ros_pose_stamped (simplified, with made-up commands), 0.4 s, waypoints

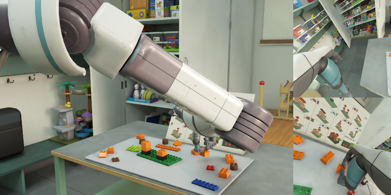R 730 -458 44, 4 -4 -100, 75 -66 6, 6, tips 24 39 133, 27 76 135, 9 54 84. L 683 236 465, 0 0 -100, -93 -37 0, 119, tips 22 14 152, 30 -130 154, 6 -130 154. Camera -559 -514 522, 96 23 -18, 24 -97 -1
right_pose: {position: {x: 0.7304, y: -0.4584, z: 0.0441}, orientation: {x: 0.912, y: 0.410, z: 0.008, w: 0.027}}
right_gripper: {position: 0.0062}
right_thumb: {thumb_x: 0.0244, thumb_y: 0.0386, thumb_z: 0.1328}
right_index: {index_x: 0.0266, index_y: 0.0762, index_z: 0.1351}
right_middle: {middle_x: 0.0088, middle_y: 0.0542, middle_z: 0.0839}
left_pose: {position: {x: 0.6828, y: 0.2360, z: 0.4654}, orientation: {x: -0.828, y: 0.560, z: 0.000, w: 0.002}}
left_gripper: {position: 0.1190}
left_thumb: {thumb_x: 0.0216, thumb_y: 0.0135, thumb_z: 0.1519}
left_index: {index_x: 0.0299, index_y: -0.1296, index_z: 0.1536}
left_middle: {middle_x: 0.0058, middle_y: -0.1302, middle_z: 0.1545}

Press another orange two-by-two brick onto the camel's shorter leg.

right_pose: {position: {x: 0.7083, y: -0.3640, z: 0.0698}, orientation: {x: 0.894, y: 0.446, z: 0.002, w: 0.049}}
right_gripper: {position: 0.0000}
right_thumb: {thumb_x: 0.0244, thumb_y: 0.0456, thumb_z: 0.1308}
right_index: {index_x: 0.0276, index_y: 0.0692, index_z: 0.1321}
right_middle: {middle_x: 0.0088, middle_y: 0.0552, middle_z: 0.0798}
left_pose: {position: {x: 0.6829, y: 0.2365, z: 0.4652}, orientation: {x: -0.828, y: 0.560, z: 0.000, w: 0.002}}
